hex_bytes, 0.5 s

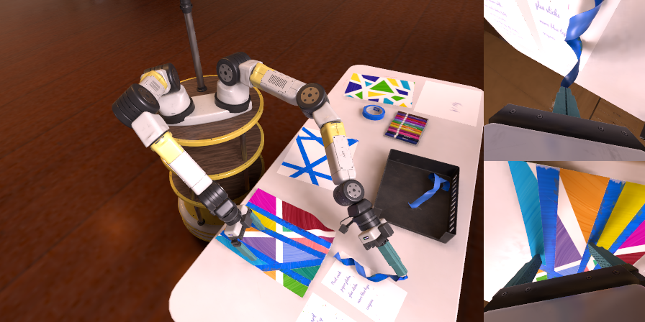R -12 912 510, 49 86 -15, 29 0 96, 110. L 404 838 360, 46 45 -76, 68 37 63, 1. Camera 929, -5 70 71, 100 7 0

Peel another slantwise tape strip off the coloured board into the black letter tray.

8008008008008008000003E09DC4286669F372CFFF
